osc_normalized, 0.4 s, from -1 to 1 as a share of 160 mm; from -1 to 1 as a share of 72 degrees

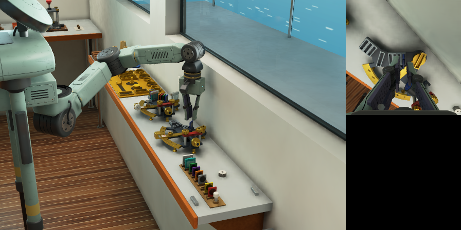R 720 -71 90, 0 0 -100, 63 -77 0, 12. Base. Camera -29 -1547 776, 38 84 -38, 91 -41 1

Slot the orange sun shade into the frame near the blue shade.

[-0.069, -0.168, 0.098, 0.000, -0.002, -0.053, 0.80, 0.000, 0.000, 0.000]
